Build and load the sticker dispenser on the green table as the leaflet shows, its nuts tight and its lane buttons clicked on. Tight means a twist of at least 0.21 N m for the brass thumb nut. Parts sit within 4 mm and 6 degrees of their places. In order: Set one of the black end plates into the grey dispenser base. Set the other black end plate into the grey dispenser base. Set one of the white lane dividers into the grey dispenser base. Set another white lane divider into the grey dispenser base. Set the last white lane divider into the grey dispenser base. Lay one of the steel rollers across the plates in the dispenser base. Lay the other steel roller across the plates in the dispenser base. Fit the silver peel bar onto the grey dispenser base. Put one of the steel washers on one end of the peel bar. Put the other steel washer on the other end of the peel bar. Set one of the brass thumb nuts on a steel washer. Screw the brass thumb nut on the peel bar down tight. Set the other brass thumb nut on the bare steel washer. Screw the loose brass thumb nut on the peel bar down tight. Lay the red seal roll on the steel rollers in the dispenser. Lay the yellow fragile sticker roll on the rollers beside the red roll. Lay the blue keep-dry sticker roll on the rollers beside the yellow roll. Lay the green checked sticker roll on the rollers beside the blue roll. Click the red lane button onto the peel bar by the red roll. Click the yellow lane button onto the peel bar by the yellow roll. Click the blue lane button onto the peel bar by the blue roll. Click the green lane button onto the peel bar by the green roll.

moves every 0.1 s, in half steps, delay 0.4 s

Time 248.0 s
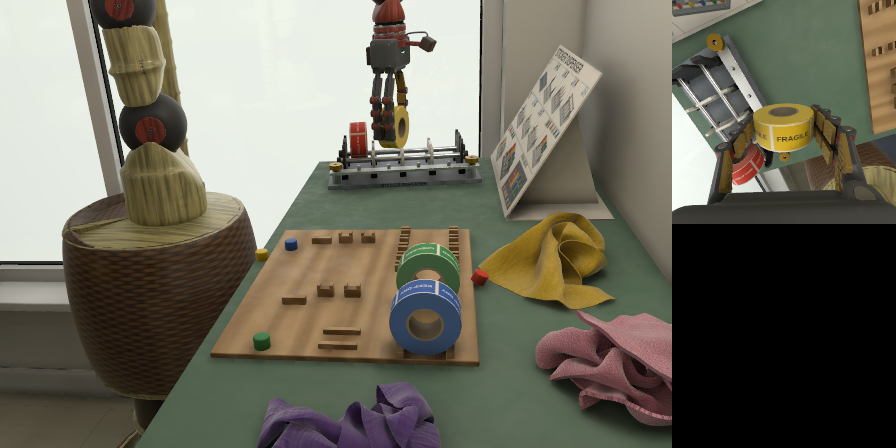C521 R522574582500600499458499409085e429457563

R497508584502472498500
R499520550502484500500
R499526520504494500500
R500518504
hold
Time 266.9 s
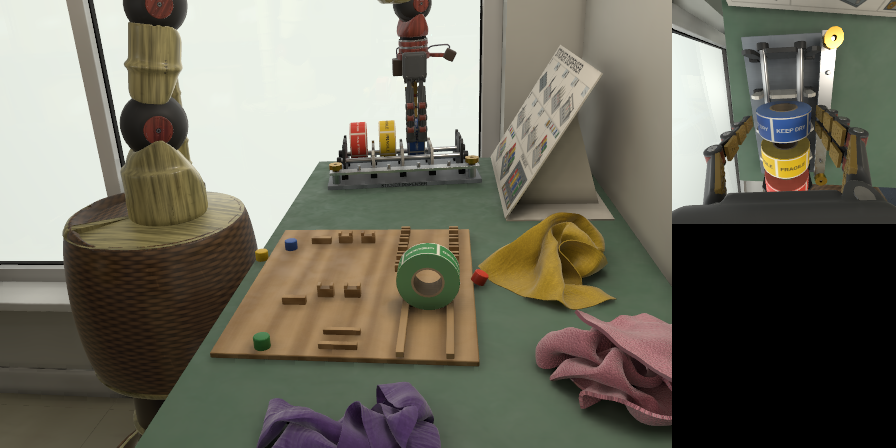C521 R537583614500600501494501400100e450466578

R488496387500534502500
R486500381500534500500
R486500381498534500500
R486498381498534500500
R486500381498536500500
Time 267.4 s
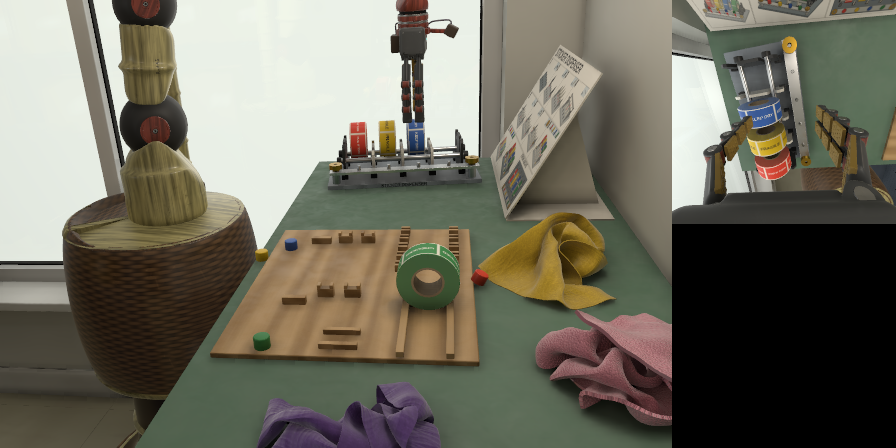C521 R536572598500600501479501402100e443461571

R488500381498536500500
R486500381498536502500
R488498381498536500500
R488500381496534500500
R486500381496534500500
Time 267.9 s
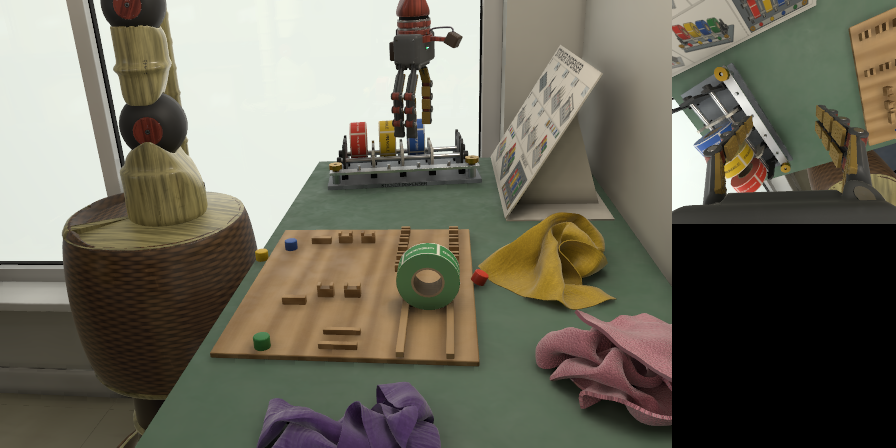C521 R533572565501600502447502415100e437459560

R486500381498534502500
R489500379498536500500
R489500379498536500500
R488500381498536500500
R486500381498534502500
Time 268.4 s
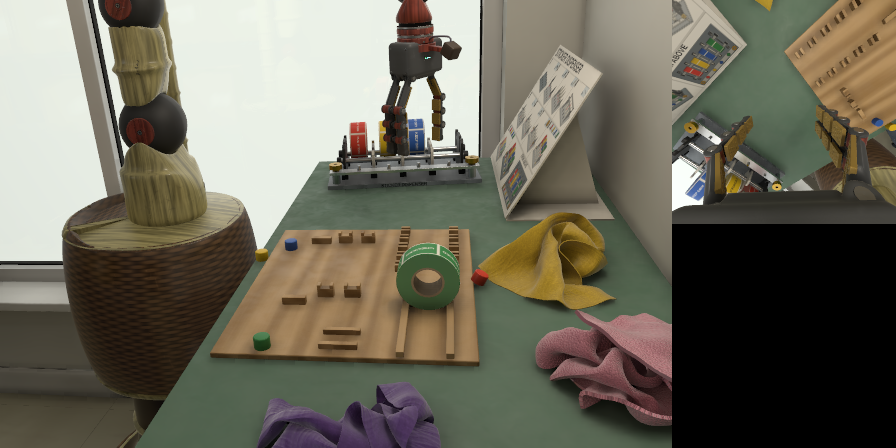C521 R530573534500600501423501436100e436459552

R488500381496534502500
R489500379496536500500
R488500381496536500500
R488500381498536500500
R488498381498534500500
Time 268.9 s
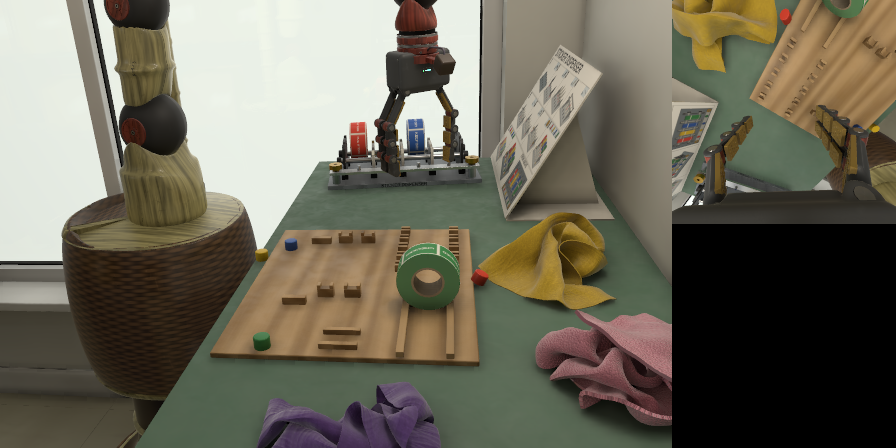C521 R527573504500600501407500463100e439461542

R488500381498534500500
R488500381498534500500
R490504391498534500500
R491514405496530500500
R494524434496520500500
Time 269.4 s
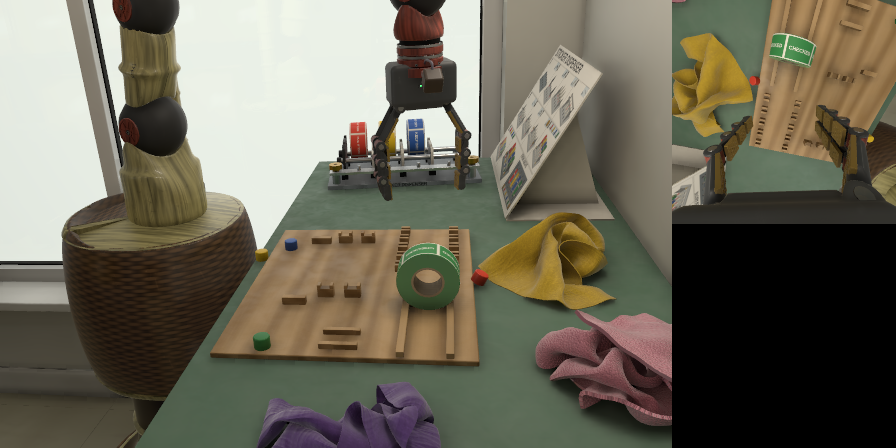C521 R524574473500600501400500494100e444465529

R496528468498510500500
R498522492
R500510502
R500500502498500500500
R498498502
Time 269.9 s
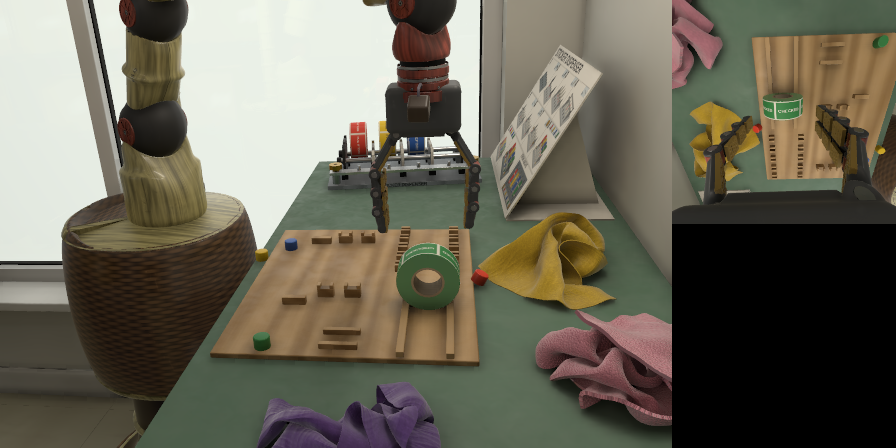C521 R523578452500600501401500515100e448471518

R498498502
hold
hold
R500496506
hold
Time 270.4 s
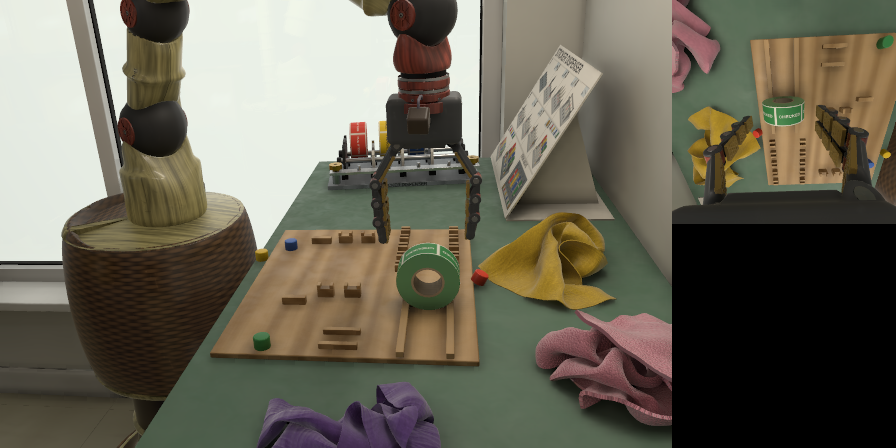C521 R523581451500600500401500516100e449472517

R498496506
hold
hold
hold
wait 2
R500506502
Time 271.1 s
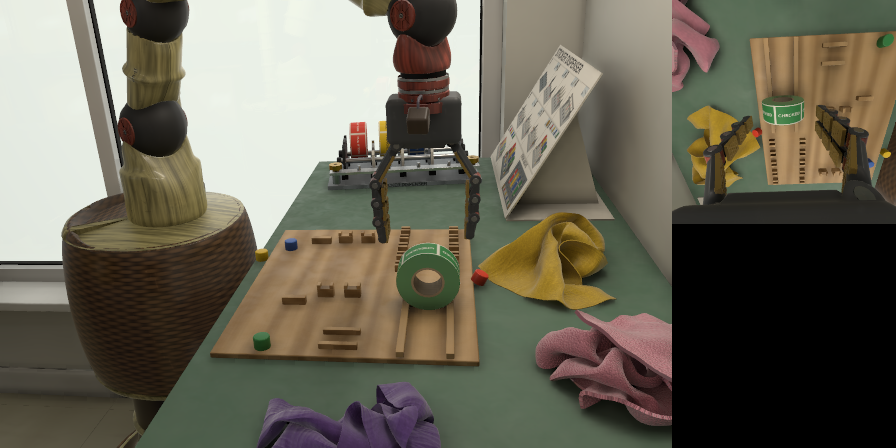C521 R523581452500600500401500516100e449472517

R500518502
R500540502
R500554502
R500558502
R500550502498500500500
R498538502
R498526504
hold
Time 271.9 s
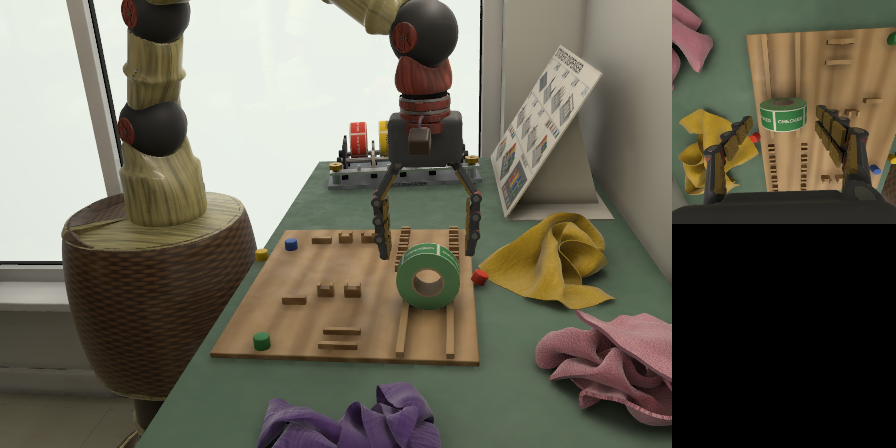C521 R523589452500600500401500516100e451474516

hold
R498496502
hold
hold
hold
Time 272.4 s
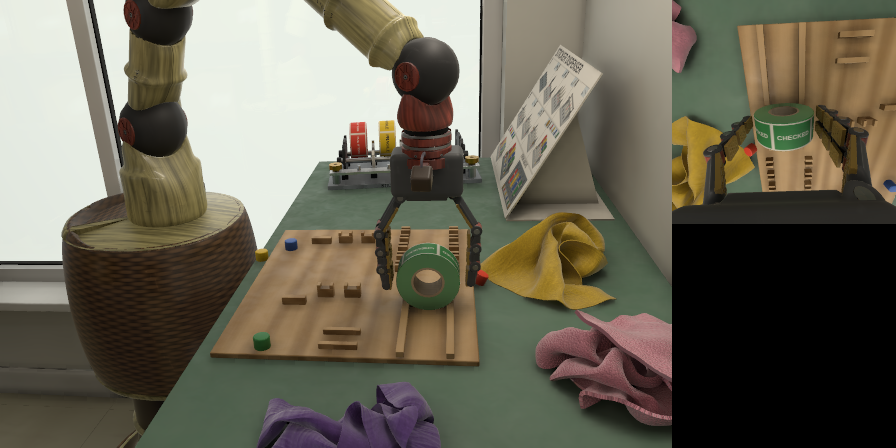C521 R523598452500600499401500516100e454477514

R500496502500500500479
hold
hold
hold
hold
hold
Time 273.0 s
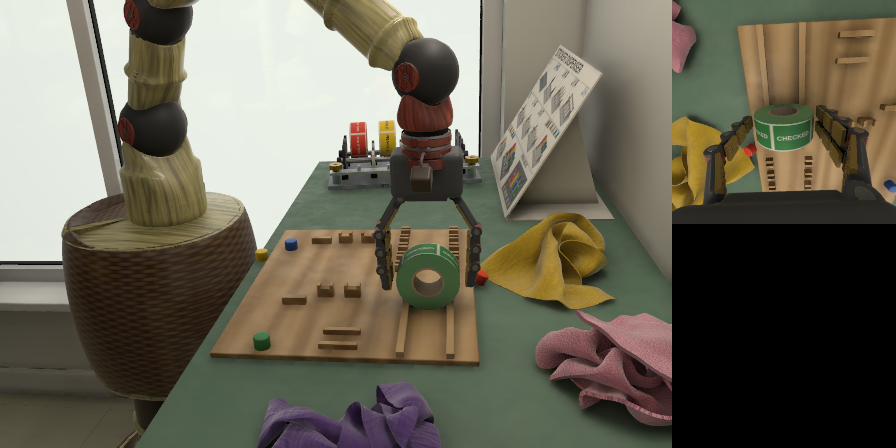C521 R523598452500600500401500516100e454478514

R498496502
hold
R498488502
R498476504
R501454514500496500500
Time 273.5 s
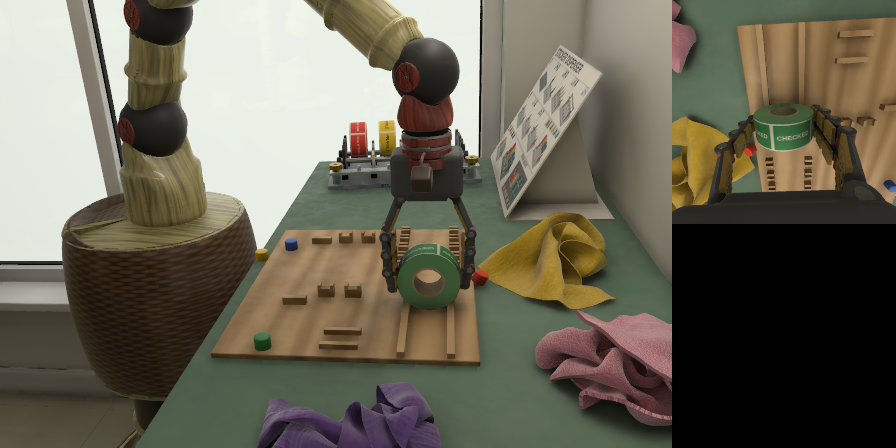C521 R523598452500600500401500516085e454478514

R504434532500492500500
R511432559500484500500
R515448585500476500500
R518470603500470500500
R520482611500468500500
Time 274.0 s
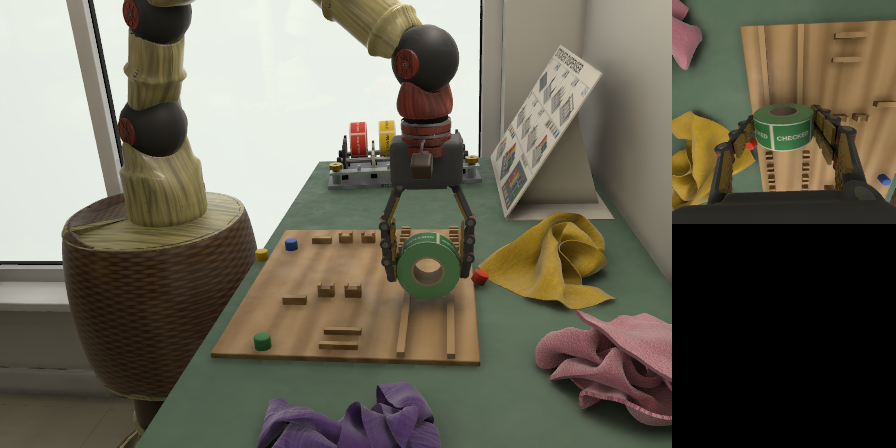C521 R523593453500600500401500514085e453476515

R520486611502466500500
R518486611502466500500
R518486611502466500500
R520486611502468500500
R520488611502468500500
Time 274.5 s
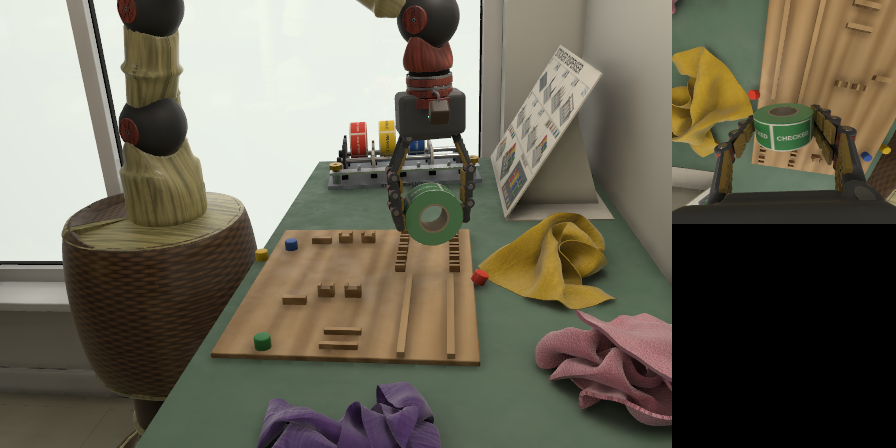C521 R529583480500600499401500487085e448467531

R520486609502466500500
R518486609502466500500
R520484609502468498500
R518488611502468498500
R518488609502466500500
